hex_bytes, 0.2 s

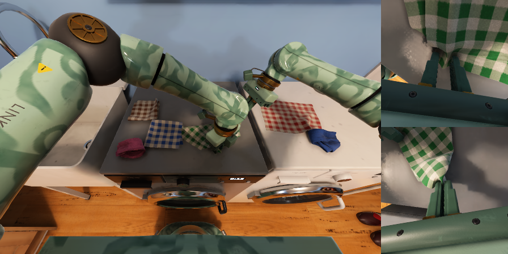R 209 365 365, -36 93 -11, -31 -1 95, 3. L 105 433 240, 1 100 0, 79 -1 61, 20. Base. Head 0 52. Camera 1297, 0 78 62, 100 0 0

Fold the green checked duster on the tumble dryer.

800800800800800800F9C7FF8048018017E07FDE95800800800800800
